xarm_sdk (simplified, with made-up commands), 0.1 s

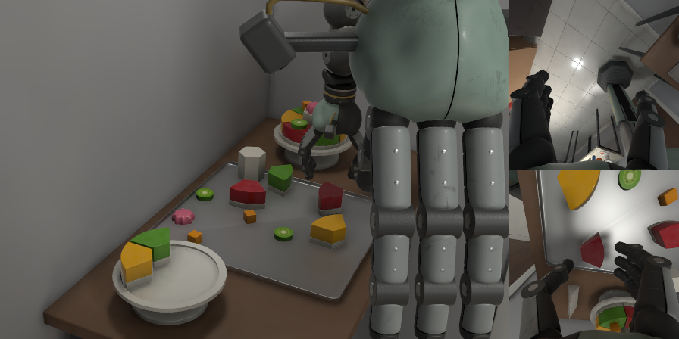R 294 -499 96, 0 1 -100, 97 -25 0, 63, tips 0 -41 145, 23 39 147, 0 39 146, -23 39 146. L 429 358 516, 0 0 -100, 0 -100 0, 126, tips 0 76 145, 23 -74 147, 0 -74 147, -23 -74 147. Base. Camera 543 699 741, -7 -88 -47, -100 6 4
right.set_servo_cartesian([294.4, -498.8, 96.1, 179.9, -0.4, 75.3])
right.set_gripper_position(423)
right.move_thumb(0.0, -41.2, 144.7)
right.move_index(23.0, 39.1, 146.6)
right.move_middle(0.0, 39.3, 146.4)
right.move_ring(-23.0, 39.1, 146.4)
left.set_servo_cartesian([429.0, 357.6, 515.7, 180.0, 0.0, 0.0])
left.set_gripper_position(850)
left.move_thumb(0.0, 75.7, 144.9)
left.move_index(23.0, -74.1, 146.5)
left.move_middle(0.0, -74.1, 146.5)
left.move_ring(-23.0, -74.1, 146.5)
base.move(0.0, 0.0, 0.0)

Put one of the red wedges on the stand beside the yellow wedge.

right.set_servo_cartesian([287.9, -504.5, 76.1, 179.9, -0.5, 75.2])
right.set_gripper_position(428)
right.move_thumb(0.0, -42.4, 144.7)
right.move_index(23.0, 39.4, 146.7)
right.move_middle(0.0, 39.2, 146.4)
right.move_ring(-23.0, 39.4, 146.5)
left.set_servo_cartesian([429.8, 357.5, 515.4, 180.0, 0.0, -0.1])
base.move(0.0, -0.2, 0.0)
